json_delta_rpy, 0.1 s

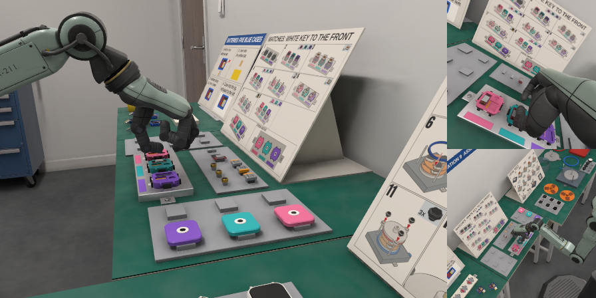R 514 209 841, -5 13 -99, 94 34 0, 6, tips 22 38 129, 24 74 131, 8 53 78, -13 51 69. Camera 710 -461 1050, -12 95 -28, 99 12 -3

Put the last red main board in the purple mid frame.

{"arm": {"position": {"x": 18.1, "y": 8.1, "z": 1.5}, "rotation": {"roll": -0.5, "pitch": -0.2, "yaw": 0.5}, "grip": 0.06, "middle": {"middle_x": 0.0, "middle_y": -0.5, "middle_z": 1.7}, "ring": {"ring_x": 0.0, "ring_y": -0.5, "ring_z": 1.9}}}
